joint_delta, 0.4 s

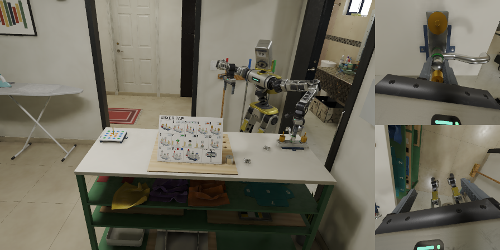R joints 108 13 -86 90 108 -97 79, 404 8 263, 0 0 -100, 0 -100 0, 110. L joints 50 114 -71 90 106 -72 -62, 223 627 115, 0 -1 -100, -63 -77 0, 26. Torso joints 443. Base. Camera 1616 1708 927, -39 -81 -44, -91 42 3

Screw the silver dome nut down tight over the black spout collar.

L504499498500498498438489 B500500500
